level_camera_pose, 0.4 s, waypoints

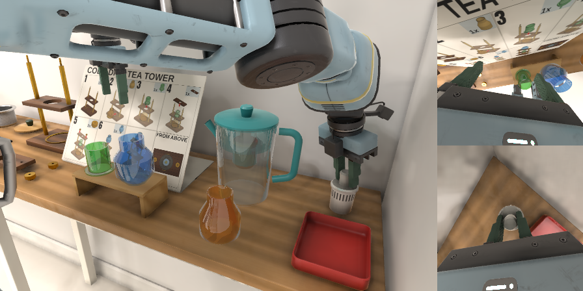R 283 329 571, 22 97 9, 43 -1 -90, 26. L -268 192 758, 0 100 0, 62 0 -79, 110. Base. Camera 412, 0 41 91, 100 0 0
R571582393522597509543499410026 L433548440500600500562500421110 B500500500

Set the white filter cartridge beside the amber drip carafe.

R569576391522597509543499410000
